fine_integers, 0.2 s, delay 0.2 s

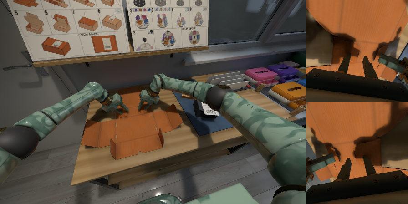R 614 -62 32, -1 50 -86, 0 -86 -50, 36. L 617 57 32, 1 -49 -87, 1 -87 49, 36. Base. Head -14 46. Camera 179 -20 529, 67 -17 -72, -25 -97 0
61355,-6174,3172,-26158,-24,111,3559,61725,5704,3182,26308,165,53,3576,0,0,0,-2492,8010

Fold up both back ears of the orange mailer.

59986,-9183,10324,-27744,1360,171,3892,61801,6978,7668,27073,192,2,3598,-5,-6,0,-2488,8009
